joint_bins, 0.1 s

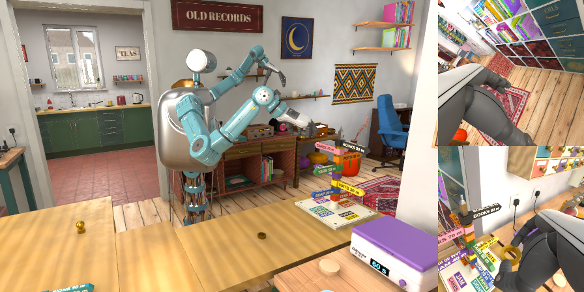R joints 37 56 7 103 57 -89 53, 517 -444 332, 30 45 -84, 83 -56 0, 15, tips 17 26 107, 17 66 108, 6 45 63. L joints 125 48 -77 100 87 -99 52, 468 229 495, 0 0 -100, -100 0 0, 96, tips 15 12 123, 21 -106 124, 4 -106 125. Torso joints 382. Base. Camera 317 -1387 559, -12 96 -26, 99 11 -3

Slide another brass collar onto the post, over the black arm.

155 118 108 109 121 127 123 0 128 128 128 128 128 128 128 128 128 128 128 128 128 128 128 128 255 128 128 128 128 128 128 128 128 128 128 128 128 128
